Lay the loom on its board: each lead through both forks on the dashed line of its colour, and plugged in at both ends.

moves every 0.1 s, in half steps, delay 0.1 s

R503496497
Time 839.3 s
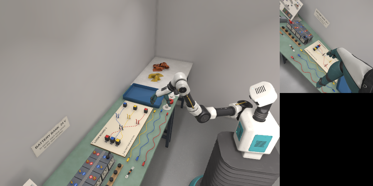C536 R536687484500600500401500517096t515488623i521606624m504606625r487607622l472604602e606703477

Rm500498500
Ri498500500m500481499r500489501l500498501
R501498498i496500500m500456485r500458494l502476507
Ri495500500m502445462r502437467l506446496
Rm502460457r503450448l507440468
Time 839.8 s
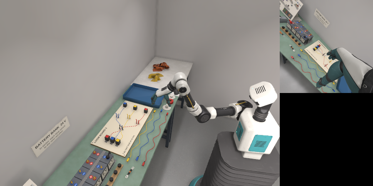C536 R536687484500600500401500517086t515488623i518605624m504571617r487576620l473588608e606703477

Ri498500500m502483470l505463455
Rr501497480l501490465
Rm500499494l500500486
Rt500501500i500499500m500500495r500501495l500501494
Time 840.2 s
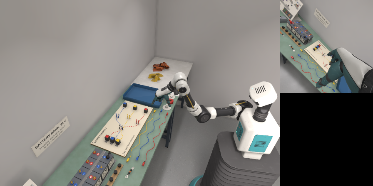C536 R536688484500600500401500517072t515488623i515605624m506543579r490539570l478539564e606703477

R503494497t500512501i500489501
R503492497t500515501i500487501
Rt500515501i500485501
R501494498t500513500i500486500
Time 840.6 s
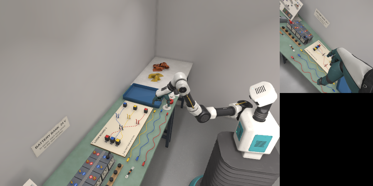C536 R537687484500600500401500517050t515502624i515591625m506543574r490540566l478539560e606702477

Rt500513500i500487500
Rt500513500i500488500
Rt500511500i500488500
Rt500509500i500488500
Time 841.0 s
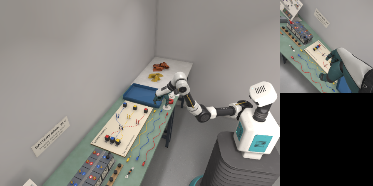C536 R536687484500600500401500517026t515518625i516575625m506543574r490540566l479539560e606702477

Rt500509500i500490500
R505496496t500509500i500495500
R505494496t500503500i500497500
R505494494t500501500i500499500
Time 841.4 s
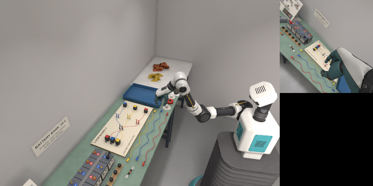C536 R537687484500600500401500517013t515527625i516566625m506543574r490540566l479539560e606702477

Rt500505498i500493498m500500499r500500499l500500499
Rt500503500i499499500m500501500r499500500l501500500
Rt500505499i500495499r500500499l500500499
Rt501510497i502490497m500500497r500500497l500500498
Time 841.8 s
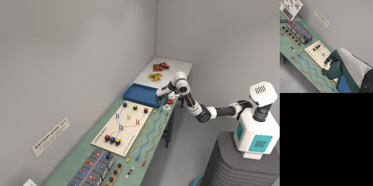C536 R537686483500600500401500517008t515531624i515562625m506544574r490540566l479539559e606702477

R503488497t500499500i500502500m500500501r500500501l500500501e502492501
R503474497r500500501l500500501e502478501
R506458498501500502500m500500502e505460503
R506446498e507448502
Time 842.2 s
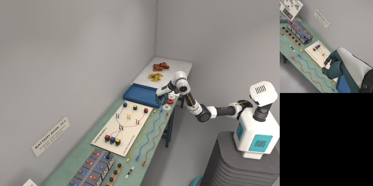C536 R537683483500600500401500517007t515531624i516563625m506544574r490540566l478539559e606698477

R503438497e509438503
R501446498e507442504
R501454498e507450502
R501454498e507450502
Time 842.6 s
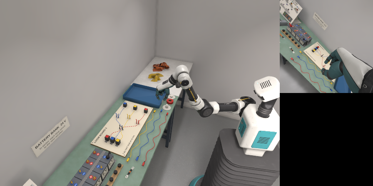C536 R537673483499600500401500517009t515530624i516564625m506544575r490540566l478539559e608687477

R501456498e504452501
R501454498e504452501
R501450498e504446501
R501448496e504444501
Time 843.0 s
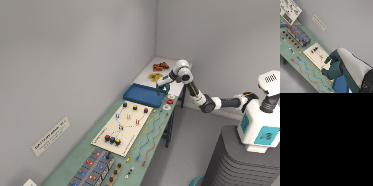C536 R537664484500600500401500517009t515530624i516564625m506544575r490540566l478539559e609677477

R501452496e502450501
R501462498e502460501
R501466498e502464499
R501474498e499474498
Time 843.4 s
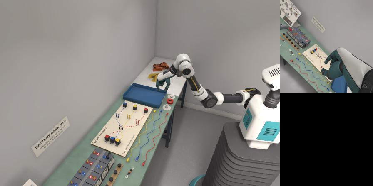C536 R537656484500600500401500517009t515530624i516564625m506544575r490540566l478539559e609669477

R501484498500500500500
hold
hold
hold
